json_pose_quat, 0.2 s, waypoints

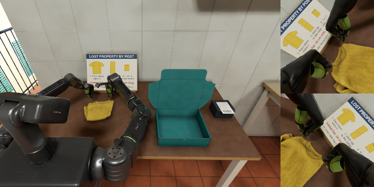R 656 -72 883, 0 1 -100, 89 45 0, 0, tips 14 44 122, 23 50 126, 3 49 125, -12 51 122, -28 53 109. L 644 66 883, -1 1 -100, -89 46 1, 0, tips 14 -43 123, 23 -50 126, 4 -50 126, -12 -51 122, -27 -52 109. Base. Camera -243 -308 1572, 80 1 -60, 1 -100 -1
{"right": {"position": [0.656, -0.072, 0.883], "rotation": [0.001, -0.525, -0.851, -0.003], "gripper": 0.000, "thumb": [0.014, 0.044, 0.122], "index": [0.023, 0.050, 0.126], "middle": [0.003, 0.049, 0.125], "ring": [-0.012, 0.051, 0.122], "little": [-0.028, 0.053, 0.109]}, "left": {"position": [0.644, 0.066, 0.883], "rotation": [0.001, 0.519, -0.855, -0.004], "gripper": 0.000, "thumb": [0.014, -0.043, 0.123], "index": [0.023, -0.050, 0.126], "middle": [0.004, -0.050, 0.126], "ring": [-0.012, -0.051, 0.122], "little": [-0.027, -0.052, 0.109]}, "base": [0.000, 0.000, 0.000]}

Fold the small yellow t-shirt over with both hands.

{"right": {"position": [0.656, -0.072, 0.882], "thumb": [0.013, 0.045, 0.121], "index": [0.023, 0.051, 0.125], "middle": [0.002, 0.050, 0.125], "little": [-0.027, 0.053, 0.109]}, "left": {"position": [0.644, 0.066, 0.882], "thumb": [0.014, -0.046, 0.122], "index": [0.022, -0.049, 0.126], "middle": [0.003, -0.049, 0.125]}}
